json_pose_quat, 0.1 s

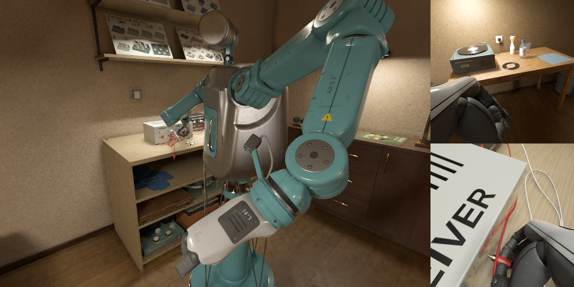R 176 -710 861, 58 -17 -79, -79 -36 -50, 0, tips 16 36 105, 19 56 108, 6 45 62. L 309 589 1024, 30 -51 -81, -86 -51 0, 0, tips 21 -44 80, 18 -48 125, 6 -44 75. Base. Camera 345 849 1276, -26 -92 -29, -96 27 1
{"right": {"position": [0.176, -0.710, 0.861], "rotation": [0.107, -0.767, 0.555, -0.303], "gripper": 0.000, "thumb": [0.016, 0.036, 0.105], "index": [0.019, 0.056, 0.108], "middle": [0.006, 0.045, 0.062]}, "left": {"position": [0.309, 0.589, 1.024], "rotation": [0.156, 0.825, -0.472, 0.268], "gripper": 0.000, "thumb": [0.021, -0.044, 0.080], "index": [0.018, -0.048, 0.125], "middle": [0.006, -0.044, 0.075]}, "base": [0.000, 0.000, 0.000]}

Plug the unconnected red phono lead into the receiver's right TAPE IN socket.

{"right": {"position": [0.181, -0.718, 0.861], "rotation": [0.105, -0.769, 0.551, -0.305], "thumb": [0.020, 0.050, 0.097], "index": [0.021, 0.040, 0.098]}, "left": {"position": [0.309, 0.587, 1.024], "rotation": [0.155, 0.825, -0.472, 0.268], "index": [0.017, -0.048, 0.124]}}
